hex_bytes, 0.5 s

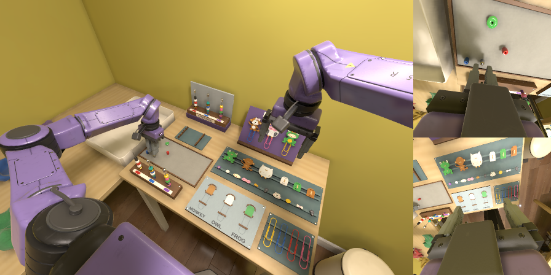R 199 366 312, 0 100 0, 85 0 -53, 94. L -233 614 490, -11 98 -18, 86 0 -51, 18. Base. Camera 653, 0 74 68, 100 0 0

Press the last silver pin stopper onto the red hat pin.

80080080080080080000082C8028EA800800800CFF800800800
